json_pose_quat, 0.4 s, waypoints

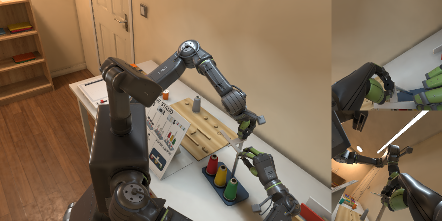R 460 17 256, -29 89 -34, -10 32 94, 4, tips 15 35 125, 23 53 126, 7 55 126, -10 42 56, -22 41 51. L 482 103 285, -1 0 -100, -81 -59 1, 22, tips 15 -28 124, 24 -66 125, 7 -65 125, -10 -43 56, -22 -41 51. Base. Camera 81 -655 1008, 9 78 -61, 99 -10 2
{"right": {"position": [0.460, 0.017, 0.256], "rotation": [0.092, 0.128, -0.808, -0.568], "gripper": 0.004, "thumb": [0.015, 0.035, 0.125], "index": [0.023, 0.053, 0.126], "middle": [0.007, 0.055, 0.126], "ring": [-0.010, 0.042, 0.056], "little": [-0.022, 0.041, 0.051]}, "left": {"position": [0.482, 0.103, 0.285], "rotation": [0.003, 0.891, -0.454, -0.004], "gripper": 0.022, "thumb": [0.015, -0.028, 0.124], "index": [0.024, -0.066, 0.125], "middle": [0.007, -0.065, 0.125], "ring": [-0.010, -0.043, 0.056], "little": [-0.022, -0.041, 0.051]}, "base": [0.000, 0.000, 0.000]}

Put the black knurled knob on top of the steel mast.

{"right": {"position": [0.461, 0.017, 0.258], "rotation": [0.098, 0.135, -0.807, -0.567], "gripper": 0.000, "thumb": [0.016, 0.046, 0.122], "index": [0.022, 0.047, 0.124], "middle": [0.006, 0.050, 0.123], "ring": [-0.010, 0.043, 0.056], "little": [-0.021, 0.042, 0.051]}, "left": {"gripper": 0.007, "thumb": [0.018, -0.047, 0.119], "index": [0.022, -0.054, 0.122], "middle": [0.006, -0.058, 0.122], "little": [-0.021, -0.041, 0.052]}}
